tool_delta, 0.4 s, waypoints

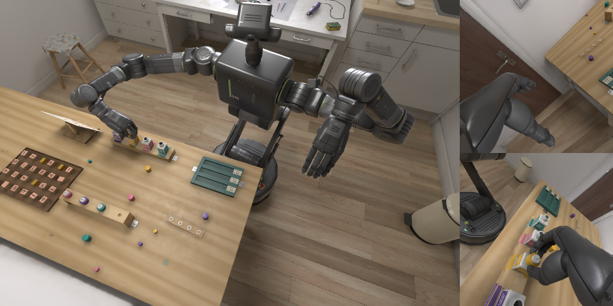R -415 801 620, 2 100 3, 94 -1 -35, 19, tips 15 29 124, 24 63 125, 6 62 124, -10 43 55, -22 42 50. L 260 566 364, 0 100 0, 50 0 87, 96, tips 15 12 123, 21 -106 124, 4 -106 125, -13 -107 122, -28 -104 102. Base. Camera 901, 2 84 55, 100 -2 0

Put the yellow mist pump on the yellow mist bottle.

R501499502498500583485t504519494i498489496m500493497r500499500l500500500 L500500500 B500500500
